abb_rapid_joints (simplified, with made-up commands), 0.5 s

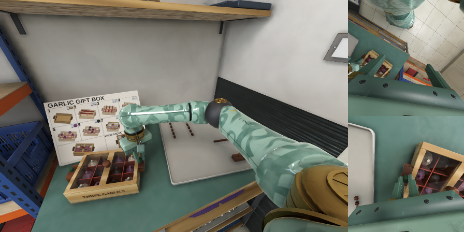R joints 91 37 -88 90 117 -106 87, 542 -195 89, -1 0 -100, 2 100 0, 13. L joints 139 41 -77 117 -95 136 -144, 311 155 417, 0 0 -100, 0 100 0, 110. Torso joints 277. Base. Head -40 32. Camera 160 -58 534, 65 -55 -53, -65 -76 0
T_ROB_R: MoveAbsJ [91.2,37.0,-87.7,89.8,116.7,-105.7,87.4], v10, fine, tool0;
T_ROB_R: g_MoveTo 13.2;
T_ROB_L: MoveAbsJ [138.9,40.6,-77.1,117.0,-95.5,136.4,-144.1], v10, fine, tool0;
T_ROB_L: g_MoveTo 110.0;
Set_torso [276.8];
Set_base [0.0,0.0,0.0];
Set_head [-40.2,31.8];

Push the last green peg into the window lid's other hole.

T_ROB_R: MoveAbsJ [90.6,37.0,-87.7,89.6,115.8,-105.1,87.0], v10, fine, tool0;
T_ROB_R: g_MoveTo 0.0;
Set_base [0.0,0.1,0.0];
